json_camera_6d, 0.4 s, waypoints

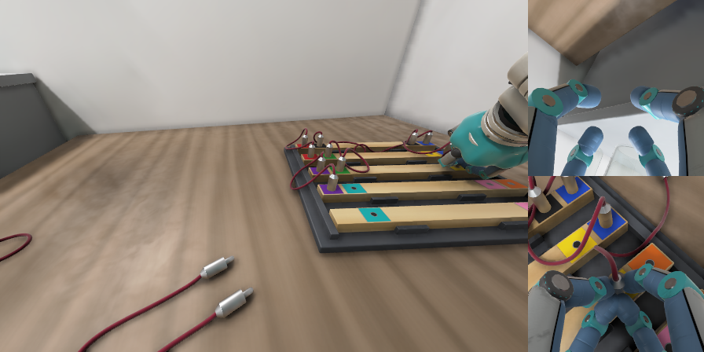R 354 -30 337, 42 25 87, 25 89 -38, 2, tips 0 -10 120, 14 0 122, 0 5 116, -3 0 116. L -479 -154 224, -26 44 86, 21 90 -39, 34, tips 0 24 123, 24 0 123, 0 -24 123, -24 0 123. Base. Head -3 32. Camera 198, 0 -85 -52
{"right": {"position": [0.354, -0.030, 0.337], "rotation": [0.871, -0.379, -0.313, 0.252, 0.891, -0.378], "gripper": 0.002, "thumb": [0.000, -0.010, 0.120], "index": [0.014, 0.000, 0.122], "middle": [0.000, 0.005, 0.116], "ring": [-0.003, 0.000, 0.116]}, "left": {"position": [-0.479, -0.154, 0.224], "rotation": [0.944, -0.078, 0.320, 0.207, 0.897, -0.391], "gripper": 0.034, "thumb": [0.000, 0.024, 0.123], "index": [0.024, 0.000, 0.123], "middle": [0.000, -0.024, 0.123], "ring": [-0.024, 0.000, 0.123]}, "base": [0.000, 0.000, 0.000], "head": [-0.052, 0.550]}

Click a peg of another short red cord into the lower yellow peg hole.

{"right": {"position": [0.354, -0.025, 0.339], "rotation": [0.872, -0.379, -0.311, 0.251, 0.890, -0.382], "gripper": 0.000, "thumb": [0.000, 0.019, 0.093], "index": [-0.028, 0.000, 0.075], "middle": [0.000, -0.026, 0.082], "ring": [0.026, 0.000, 0.082]}, "left": {"position": [-0.479, -0.154, 0.225], "rotation": [0.944, -0.077, 0.321, 0.207, 0.897, -0.392], "gripper": 0.035, "thumb": [0.000, 0.024, 0.123], "index": [0.024, 0.000, 0.124], "middle": [0.000, -0.023, 0.123], "ring": [-0.024, 0.000, 0.124]}, "base": [0.000, 0.000, 0.000], "head": [-0.053, 0.550]}
